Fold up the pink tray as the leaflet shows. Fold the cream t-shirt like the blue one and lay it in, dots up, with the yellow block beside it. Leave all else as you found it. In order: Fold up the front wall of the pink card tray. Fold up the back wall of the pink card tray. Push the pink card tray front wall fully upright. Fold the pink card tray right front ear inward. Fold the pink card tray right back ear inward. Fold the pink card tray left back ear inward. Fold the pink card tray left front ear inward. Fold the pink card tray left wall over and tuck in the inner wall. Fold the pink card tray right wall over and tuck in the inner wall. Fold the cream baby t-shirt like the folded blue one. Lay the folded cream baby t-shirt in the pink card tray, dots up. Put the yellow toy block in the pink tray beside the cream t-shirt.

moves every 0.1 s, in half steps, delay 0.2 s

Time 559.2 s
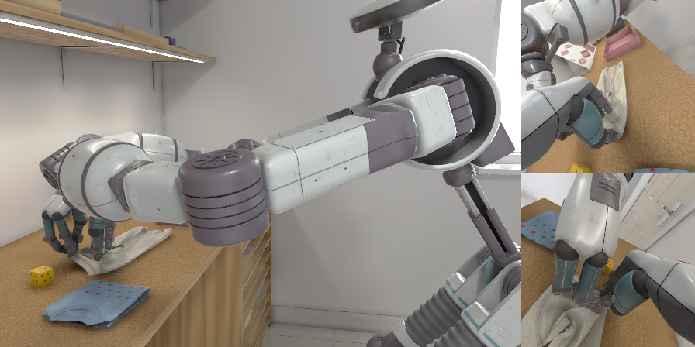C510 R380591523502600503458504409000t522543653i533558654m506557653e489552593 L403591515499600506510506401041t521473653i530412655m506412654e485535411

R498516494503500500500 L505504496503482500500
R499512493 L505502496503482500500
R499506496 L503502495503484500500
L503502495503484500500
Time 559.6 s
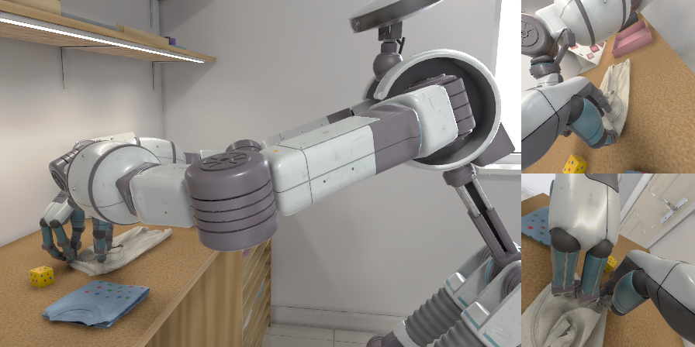C510 R379595522502600505459505409000t522543653i533558654m506557653e488552590 L404591514498600508525508403043t521474653i530410655m506410654e489535406

L505502496503486500500e512492483
L503500497501488502500
L502498499501494502500
hold
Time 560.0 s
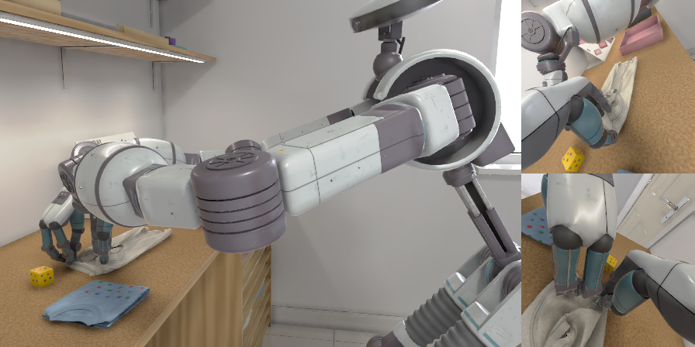C510 R379596521502600505459505409000t522543653i533558654m506557653e488552589 L405591513497600509534509407043t521474653i530410655m506410654e491534403

hold
hold
L500506500
L501510502
L501518502
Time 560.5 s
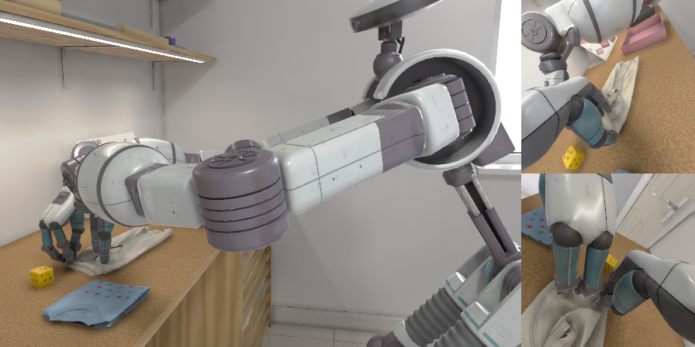C510 R379596521502600505458505409000t522543653i533558654m506557653e488552589 L405591513497600509535510407043t521474653i530410655m506410654e491534402

L501522502
L501524502
L500524503
L501524502
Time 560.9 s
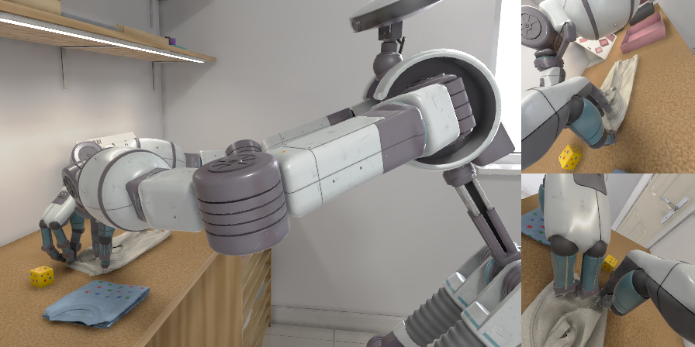C510 R379596521502600505458505409000t522543653i533558654m506557653e488552589 L405595513497600509535510407043t521474653i530410655m506410654e491535403

L501522502
L501518502
L501514502
L500508500
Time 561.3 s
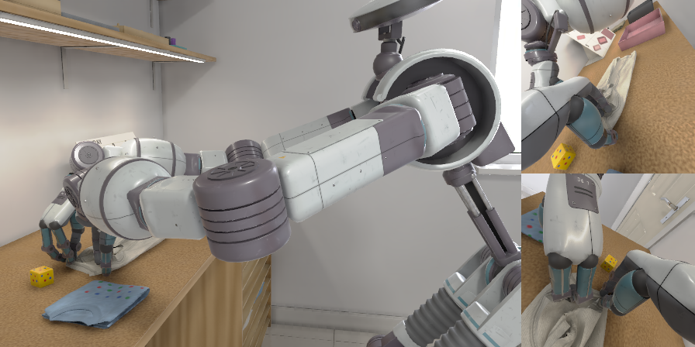C510 R379596521502600505458505409000t522543653i533558654m506557653e488552590 L405599514497600509535510407043t521474653i530410655m506410654e492538403

hold
hold
Lt500497500i500502500m500501500
Lt500494500i500505500m500504500
Li500505500
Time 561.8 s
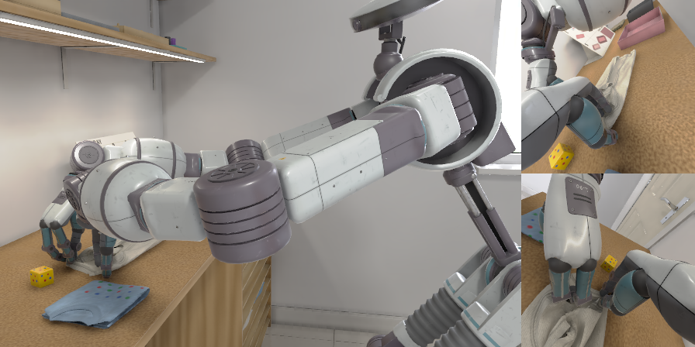C510 R380596521502600505458505409000t522543653i533558654m506557653e488552589 L405600514497600509535509407043t521474653i530410655m506410654e492538404

Lt500494500i500505500m500504500
Lt500494500i500505500m500504500
L500506503t500493499i500505500m500504500
Lt500492499i500506500m500504500
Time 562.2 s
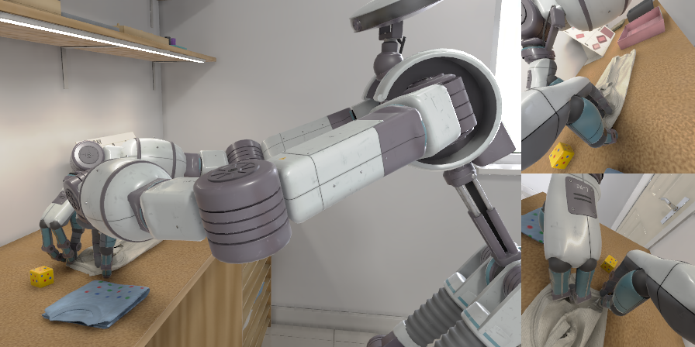C510 R380596521502600505459505409000t522543653i533558654m506557653e488552589 L405600514497600509535509407036t521472654i530416655m506415654e492538404

Lt500492499i500506500m500504500
Li500506500m500504500
Lt500495500i500506500m500504500
Lt500495500i500506500m500505500
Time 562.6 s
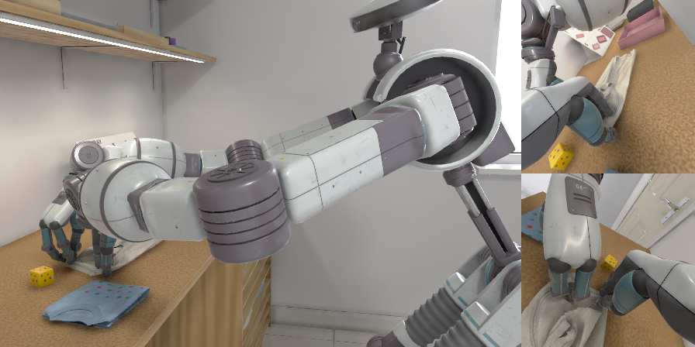C510 R379596521502600505458505409000t522543653i533558654m506557653e488552590 L405600514497600509535509407027t521467653i530421655m506419654e491538404

Lt500494500i500507500
Lt500493499i500507499m500505500
Lt500493499i500507499m500505500
Lt500493499i500507499m500505500
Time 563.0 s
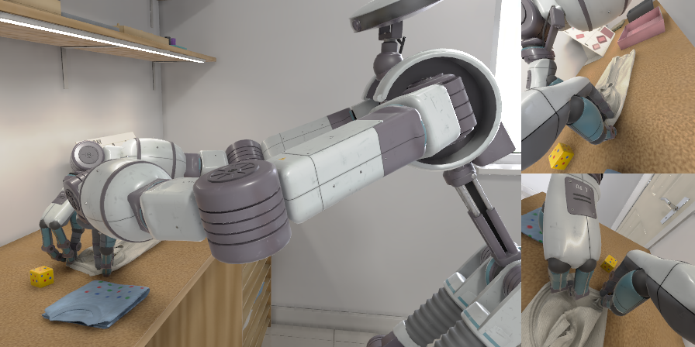C510 R380596521502600505458505409000t522543653i533558654m506557653e488552589 L405600514497600509535509407018t521464654i530428655m506424654e492538404

Lm500505500
L500504500t500495500i500506500m500505500
Lt500495500i500505499m500505500
Lt500495500m500505500
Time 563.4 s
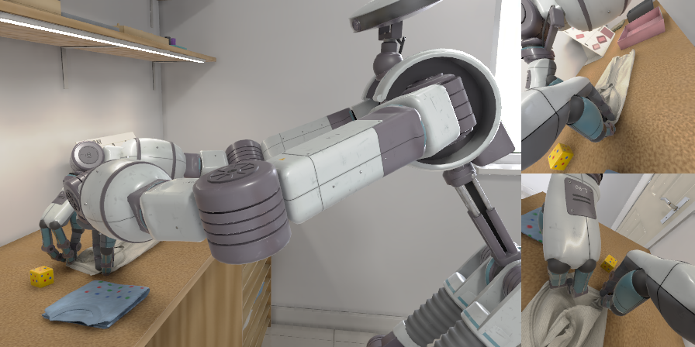C510 R379596521502600505458505409000t522543653i533558654m506557653e488552590 L405601514497600509535510407005t521458653i530435655m506430654e492538404

Lt500493500m500505500
Lt500492499m500505500
Lt500491499
Li500502500
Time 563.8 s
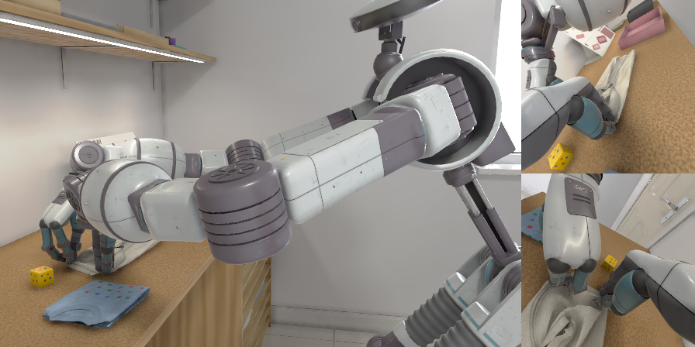C510 R380596521502600505458505409000t522543653i533558654m506557653e488552589 L405601514497600509535510407000t521456654i530437655m506436655e492538404

Lt501487496i499507497m500503498
Lt502479493i499513495m501506497
Lt503473490i499518493m501508496
hold
hold
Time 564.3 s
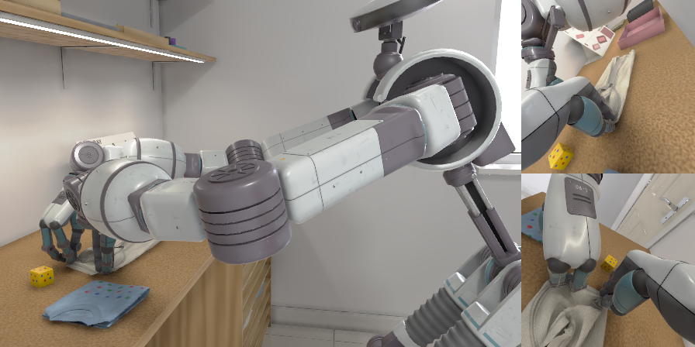C510 R380596521502600505458505409000t522543653i533558654m506557653e488552589 L405601514497600509535510407000t521453654i530436655m506441653e492538404

hold
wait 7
R500496503t502522492m501495497 L501488504t504474490i496518492m500504498
R501490504497500500500t502523492i496486494 L502474509t504473489i496519492m501505497e494482499
R502480509 L505464512499500498500
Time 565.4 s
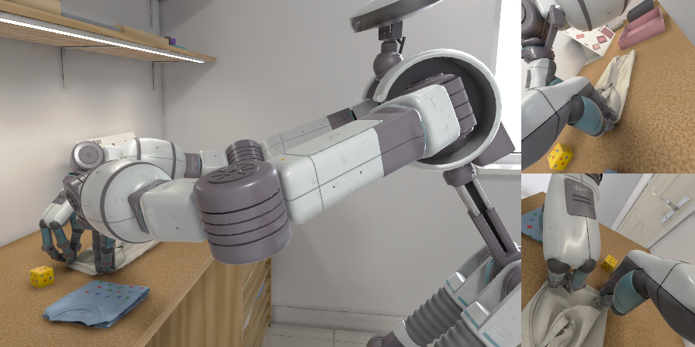C510 R379596521502600505458505409000t522543653i533558654m506557653e488552589 L405601514497600509535510407000t520450653i533437655m506443653e492539404

R505472512498500501500 L505464512t505474489i496520491
R506466513498500501500t503523491 L506466513497500500500i498521491
R508466516498500501500i497485493 L506466516
R508464519497500500500 L508464519i494519491
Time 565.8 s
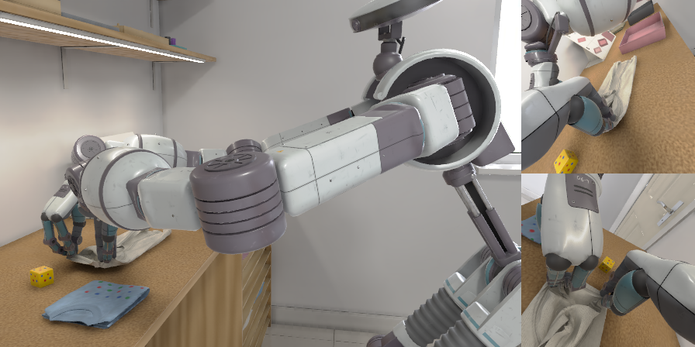C510 R380591523501600503458504409000t522543653i532558654m507558653e488552592 L406594516497600508535509407000t520448653i534437655m507442653e490535404

R505464519 L508466519499500498500i498521491
R503476513 L505476512
Li494518492
R500502500500500500500 Li497521491m500508496
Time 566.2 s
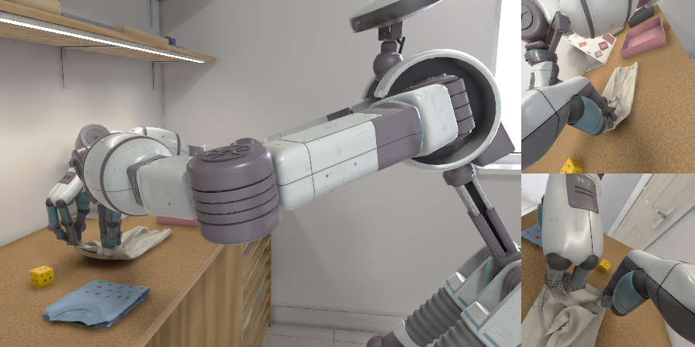C510 R381583527501600502458502409000t521543652i526560654m507557653e489551597 L407586520497600507535508407000t519446652i531436655m507440654e488532405

hold
hold
Li497520491
hold
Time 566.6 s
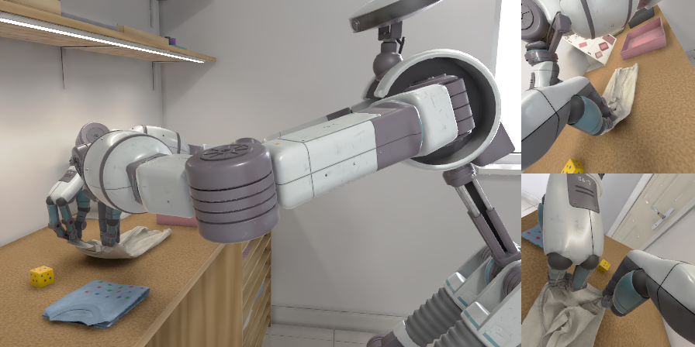C510 R381583527501600502458502409000t521543652i526560654m507557653e489551597 L407586520497600507535508407000t520446652i532437655m506439654e488532405

hold
hold
hold
R506484511498500501500 L505484512
R511466522 L509466524
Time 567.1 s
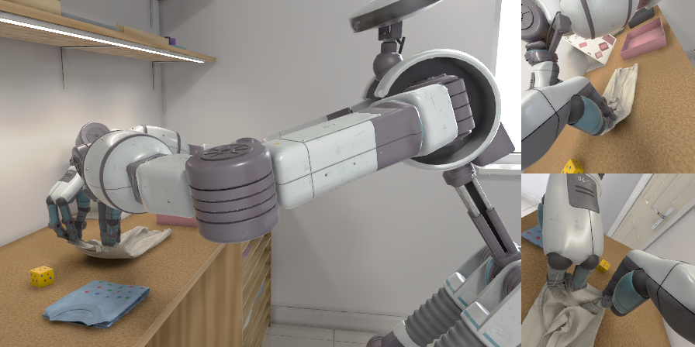C510 R381583527501600502458502409000t521543652i526560654m507557653e489551597 L408586520497600507535508407000t520446652i533436655m506440654e488532405

R512456534498500501500e503490539 L512456534e485476513
R514456535 L514456535497500500500
R513458538497500500500 L515458537
R516462541 L516460541499500498500
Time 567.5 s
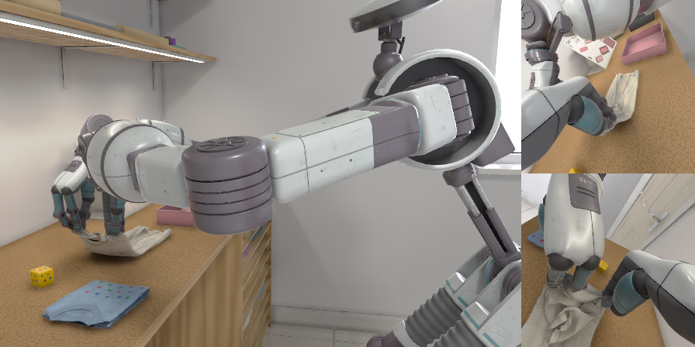C510 R384575533500600501458501409000t521543652i526560654m507557653e490550605 L410578526497600507535507407000t520446652i533436655m506440654e486528408

R518464547497500500500 L517464546499500498500
R518466550 L518466550
R520470553497500500500 L522470555e479482531
R523474556 L523476556497500500500
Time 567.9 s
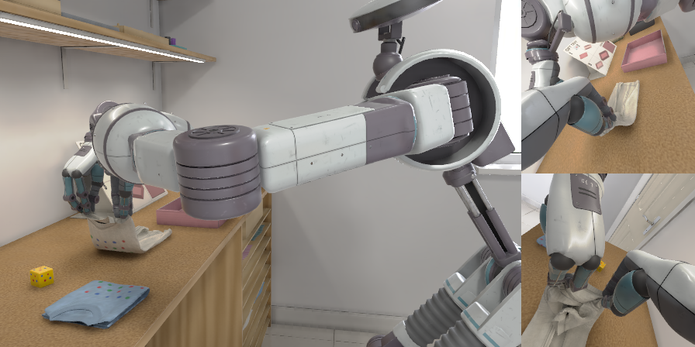C510 R387569541499600499458499409000t521543652i526560654m507557653e491550611 L412571534498600506535506407000t520446652i533437655m506440654e483526411

R523482559 L524482558
R524488561498498501500 L524488561
R524498561 L523496559
R524504561497500500500 L524502561499500498500e479492541
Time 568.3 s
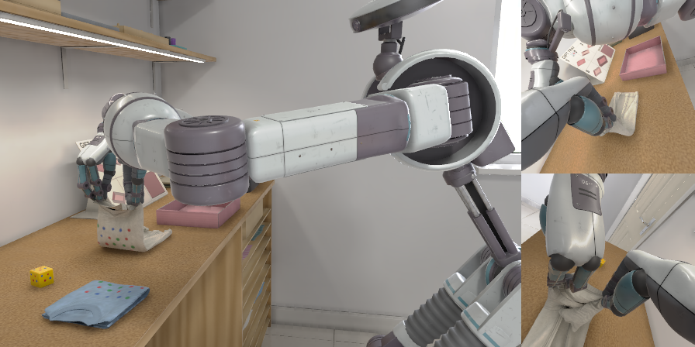C510 R391564553499600498458498409000t521543652i526560654m507557653e495551620 L417567546498600504535505407000t520445652i533437655m506440654e478523418

R523510559 L524510561
R520514556 L520514556
R512512534 L512512534
hold
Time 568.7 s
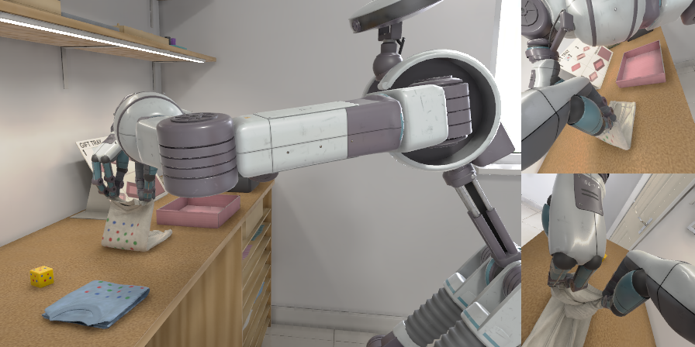C510 R396565567498600497458496409000t521543652i526560654m507557653e502555632 L422568560499600504535504407000t520445652i533437655m506440654e473523428

R500500497500500500500 L500500497
hold
hold
hold
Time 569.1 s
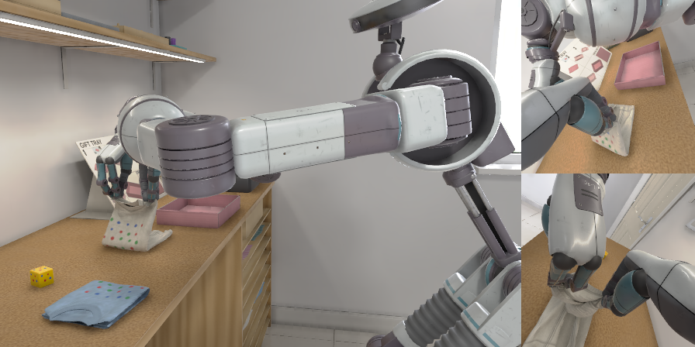C510 R397566568498600497459496409000t521543652i526560654m507557653e503556632 L423569561499600504536504407000t520445652i533437655m506440654e473523429

R500502503 L500500503
hold
hold
hold
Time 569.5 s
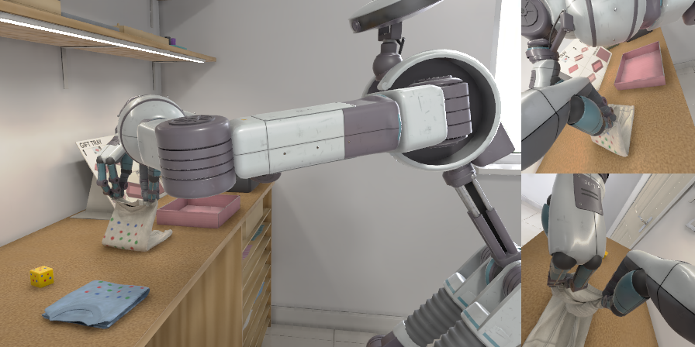C510 R397566569498600496458496409000t521543652i526560654m507557653e503556633 L423569562499600504535504407000t520445652i533437655m506440654e473523430

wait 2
R506512523498500501500e512504518 L508512522
R513524544e524510532 L513524544497500500500
R514534555497500500500 L515534553
R513536551 L512534550
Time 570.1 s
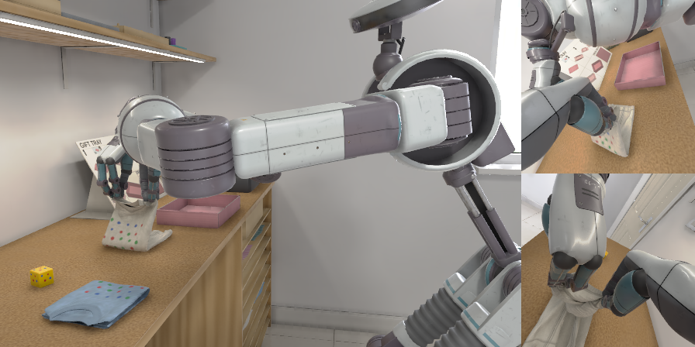C510 R398567571498600496458496409000t521543652i526560654m507557653e505557636 L424570564499600504535504407000t520445652i533436655m506440654e472524433

R511536542498500501500 L510536541
R509538534498500501500 L509538536500500500500
R507538533498500501500 L508538532
R505538532 L507538531e494512528
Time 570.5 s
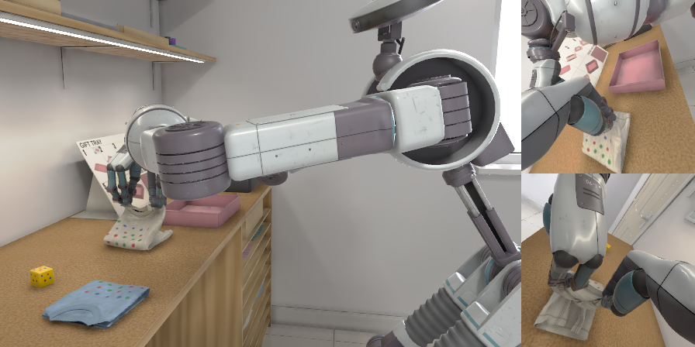C510 R400574581498600495459494409000t521543652i526560654m507557653e510560640 L426577574499600502535503406000t520445652i533436655m506440654e470527439

R506538529498500501500 L504538527497500500500
R505536525 L505536525
R502536522497500500500 L504534520
R501530517 L502534519
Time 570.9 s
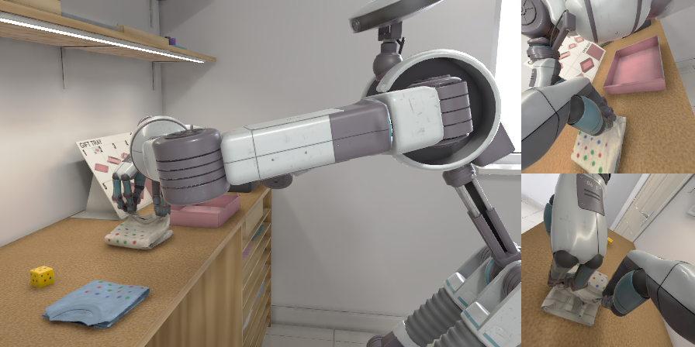C510 R401582587497600493459493409000t521543652i526560654m507557653e514564643 L427585580500600502535502406000t520445652i533436655m506440654e469530445

R503530516498500501500 L501532514
R506530513 L503530513499500498500t505478491
R505530512498500501500 L505528512
R505526509 L505526512
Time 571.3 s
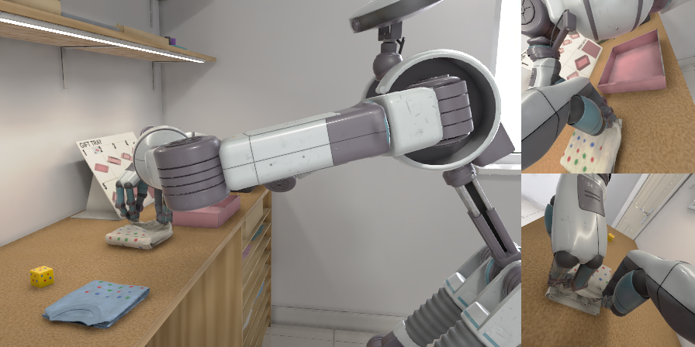C510 R401589591497600492459491409000t521543652i526560654m507557653e517567644 L428592584500600501535501406000t519445652i533437655m506439655e468534450

R502518506 L502516506
hold
R500500500
hold
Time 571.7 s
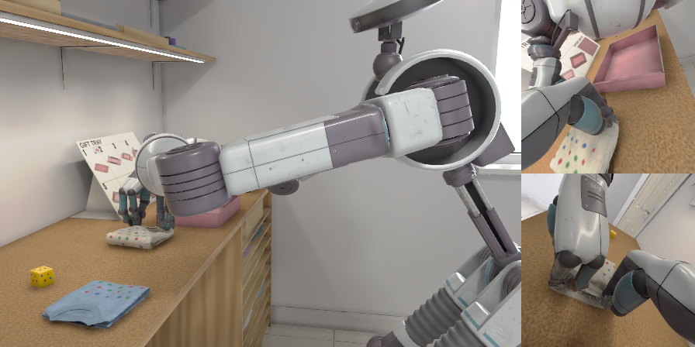C510 R402594593496600491459490409000t521543652i526560654m507557653e519569644 L429597586501600500535500406000t519444652i533437655m506439655e469536452

hold
hold
L499502498
R499500498
hold
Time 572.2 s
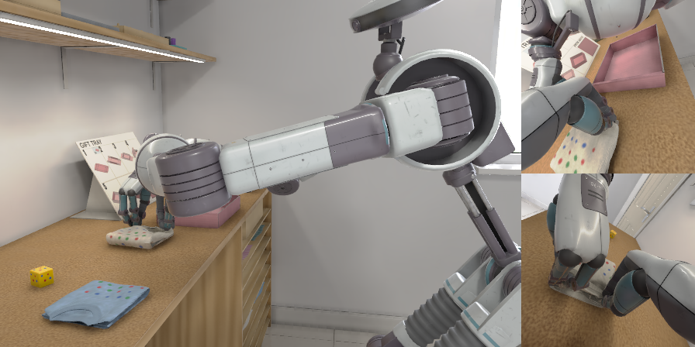C510 R402594593496600491459490409000t521543652i526560654m507557653e519569644 L428597586500600500535500406000t519444652i533437655m506439655e469536452

hold
R500502500
hold
R501500502t503522493i502485494m500496498 Lt505482492i496517493m500508495
R502498506t502514496i503495497m499503499 L501498504t503493497i497507497m500501498
R502498509t501506500i503505500m499510501 L504498507498500501500t502502501i496500499m500497499
R503498510t501499501i504513501m499514501 L503498510t502510502i497493500m500491501
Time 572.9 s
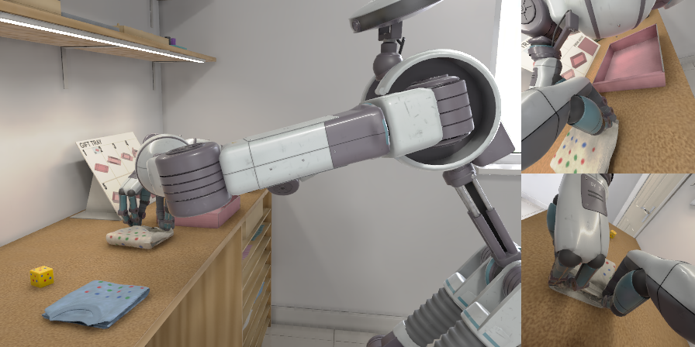C510 R402594593496600491459490409000t521543652i526560654m507557653e519569644 L428597586501600500535500406000t519444652i533437655m506439655e469537452

R503498510t500501501i502509500m500511502 L503498510t503508502i498497499m500496500e496492508
R505498509t500497501i502510500m500512501 L502498509t505514503i498495499m500495500
R505498509t500499500i501503500m500504500 L504498507i498499499m500499500
R503498510t500495500i500505500m500505500 L505498509t502507501i499495500m500496500
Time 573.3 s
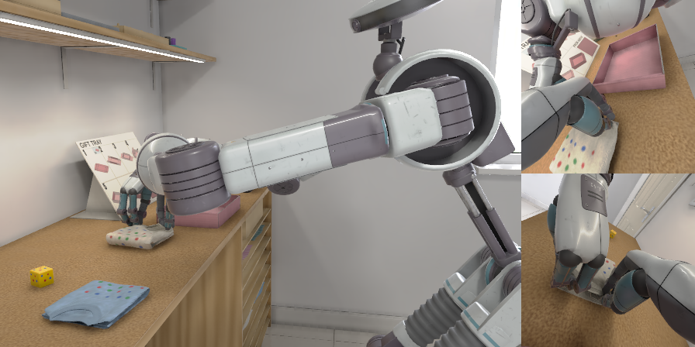C510 R403594595496600491459490409006t521544653i530571654m506571654e520569646 L429596588500600500535500406000t520451653i530432655m505432655e468535454

R502498509t500497500i499501500m500501500 L505498509t499501500i500498500
R502498509t500494500i499504500m500504500 L502498509t499503500i501495501m500494500
R505492509t500497500i500502500m500501500 L503492510t499500499i501498500m500497500
R503484510t500495500i500505500m500505500 L505478512t499504499i501495500m500495500
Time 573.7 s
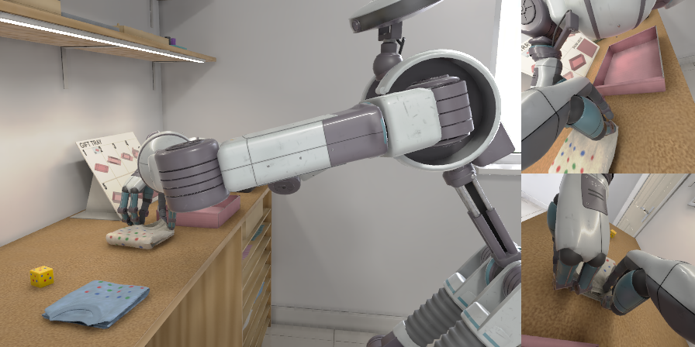C510 R404593597496600491459490409014t521541653i530576654m506576654e520569647 L430596589500600500535500406008t522457654i529429654m505429655e468535455

R503478510t500498500i500502500m500502500 L505470512502506499500t500501500i500498500m500499500
R503476510t500495500i500505500m500505500 L502470506504516499500t500504500i500495500m500496500
R502476506503500497500t500493500i500507500m500507500 L498476501506524501500t500506500i500493500m500494500
R500478500509500495500t500490500i500510500m500510500 L493480495506530501500t500510500i500491500m500490500
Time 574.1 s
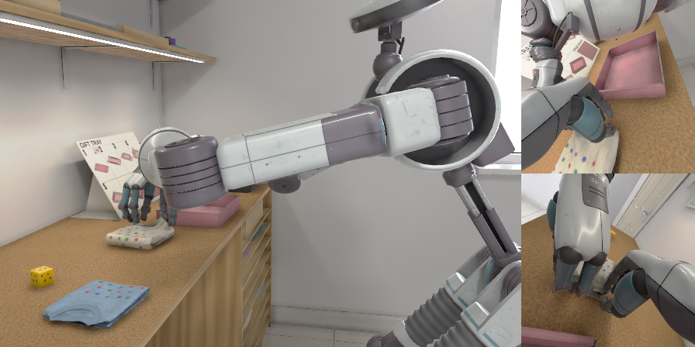C510 R404591599496600491459490409022t521537653i530580654m506580654e521568648 L431592592500600500534500406015t521460653i530425654m505424655e467534457

R496480493513500494500t500489500i500511500m500511500 L494484492506532501500t500511500i500489500m500489500e502500493
R495482491515500493500t501488500i500511500m500511500 L492484491507532499500t500512500i500489500m500488500e502504496
R495484488513500494500t501490500i500509500m500509500 L492486491507530499500t500512500i500489500m500489500e502508499
R497484490513500494500 L495488491507530499500t500511500i500490500m500490500
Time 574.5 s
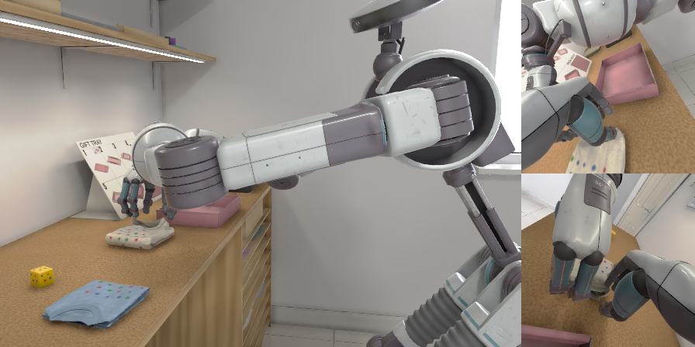C510 R404586599498600497459496409041t521527653i530589654m506589654e518564648 L430588591500600504514504401033t521468653i530415654m505415655e467534456

R497486490512500493500t500497500 L495488494506528501500t500507500
R496486493509500495500 L495490494503522500500
R498492494506500498500 L496492495503514500500
hold
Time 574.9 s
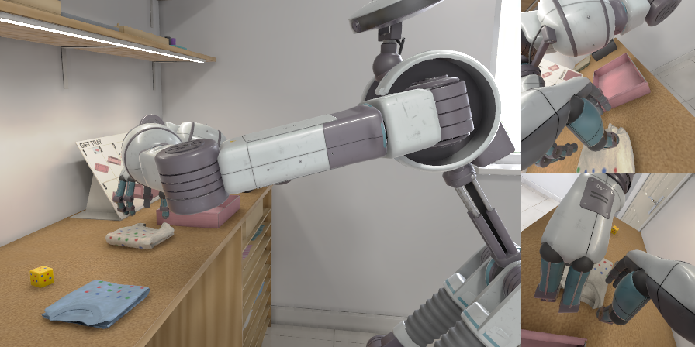C510 R404583598503600506459507409059t522518653i530598654m506598654e514560646 L429585590501600509492509401058t521481653i530403654m505403655e468536456

hold
hold
hold
hold
hold
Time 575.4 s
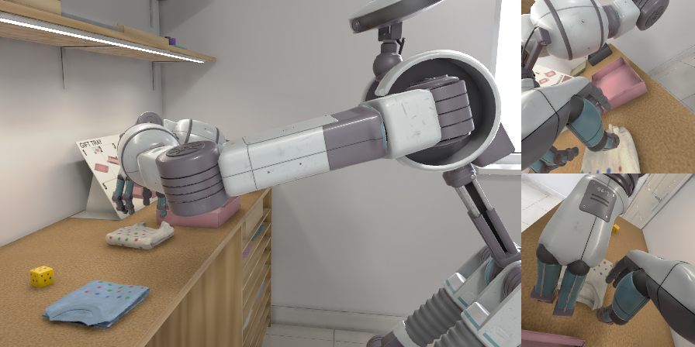C510 R404581597504600509459510409060t522517653i530598654m506598654e512558646 L428584589501599510486510401060t521482653i530402654m505402655e468537457

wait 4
R499506498496498501500t500498500i500503500m500503500 L499506498496504501500t500502500i500498500m501498500
R500512497493496504500t500497500 L497514497493506501500t500503500i500497500m501497500
R503520497488492505500 L497520497488510502500m500497500
R503522497484490506500e517518504 L496522495485514504500
R503526497482490507500 L497522497484516503500
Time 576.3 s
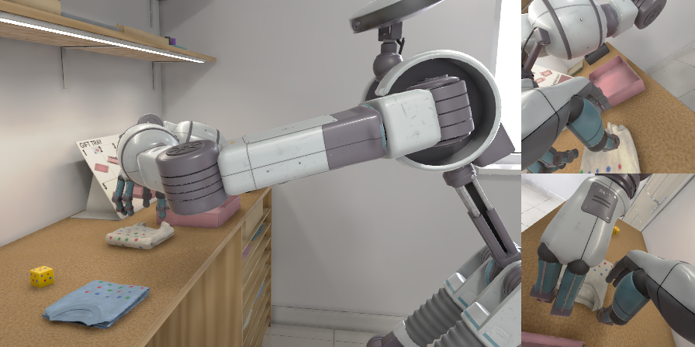C510 R404583596502600505460506408064t521516653i530600654m506601654e513560645 L428586588501600507483507402064t521484653i530400654m506400655e467537458

R503524497484492508500 L497524497484514503500
R503528497488494505500 L500526497490510503500
R502526499494496502500 L499526496494506502500
R500526497 L499528496e501504504
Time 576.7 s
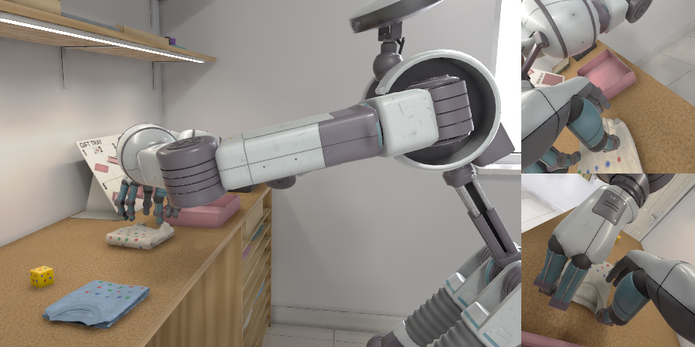C510 R404588595498600493467493406066t521515653i530601654m506601654e516564646 L427591587499600496473496404065t521485653i530399654m506399655e466535464

R500526497 L499526498
R500524500 L500524500
R500522500 L501524502
R500522500 L500520500
